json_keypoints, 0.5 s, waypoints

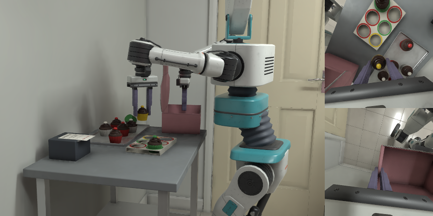R 423 -241 79, 1 0 -100, -36 93 0, 9. L 444 165 115, 1 -1 -100, 57 82 0, 52. Base. Camera -401 1574 418, 46 -87 -17, -88 -47 1
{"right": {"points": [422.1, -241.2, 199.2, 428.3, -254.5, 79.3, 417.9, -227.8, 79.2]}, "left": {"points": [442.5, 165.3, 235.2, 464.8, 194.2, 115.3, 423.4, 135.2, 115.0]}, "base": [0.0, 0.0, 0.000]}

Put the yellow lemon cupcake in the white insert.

{"right": {"points": [422.2, -241.0, 199.7, 428.0, -253.4, 79.7, 418.5, -229.0, 79.6]}, "left": {"points": [376.4, 207.8, 230.6, 397.7, 236.6, 110.6, 355.5, 178.6, 110.6]}, "base": [0.1, 0.0, 0.000]}
